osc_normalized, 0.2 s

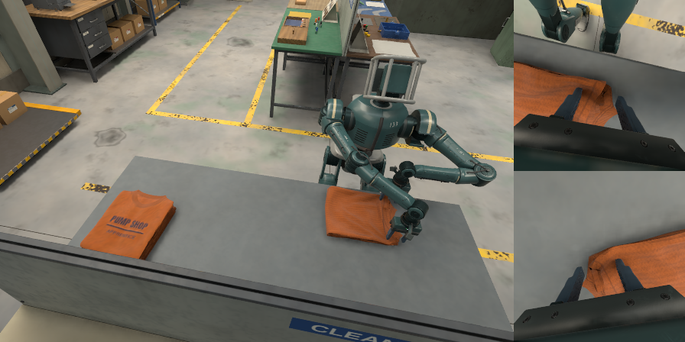R 502 137 831, 0 -5 -100, 1 -100 5, 58. L 270 136 831, 2 -5 -100, 1 100 -5, 62. Base. Camera 1303 -378 1906, -71 -12 -70, -19 98 3

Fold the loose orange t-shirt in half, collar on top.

[0.000, -0.006, -0.033, 0.000, 0.000, 0.000, -0.05, 0.005, 0.001, -0.034, 0.000, 0.000, 0.000, -0.12, 0.000, 0.000, 0.000]
